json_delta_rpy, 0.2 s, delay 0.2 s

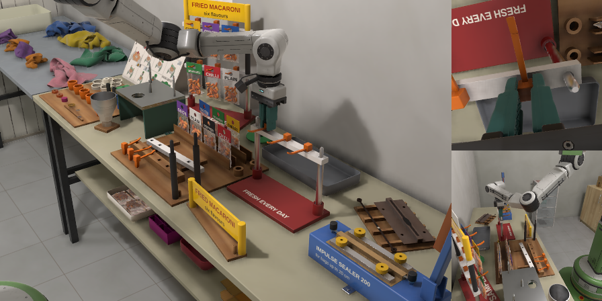R 789 -119 206, 0 0 -100, -19 98 0, 16. Base. Camera 41 -1386 882, 39 80 -46, 90 -44 -2

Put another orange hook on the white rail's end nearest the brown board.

{"arm": {"position": {"x": 0.3, "y": -0.1, "z": 0.3}, "grip": 0.32}}
